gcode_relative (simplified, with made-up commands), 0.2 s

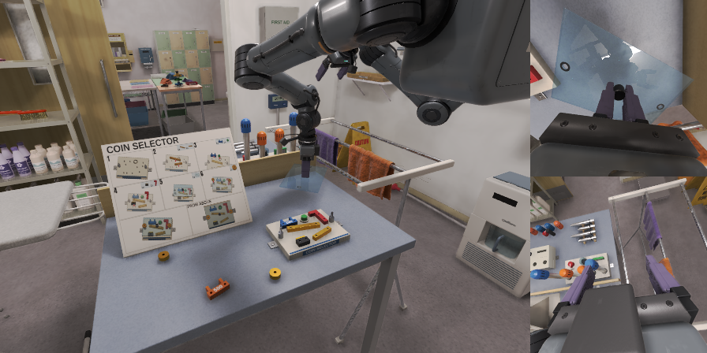R 608 -71 419, 70 0 -72, 0 -100 0, 94. L 449 120 90, 1 0 -100, 88 -47 1, 19. Base. Camera -359 627 547, 83 -35 -45, -39 -92 -2

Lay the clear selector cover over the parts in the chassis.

T2 G91 G1 X-36.2 Y20.5 Z12.4 A0.4 B0.1 C-7.3 S0.0
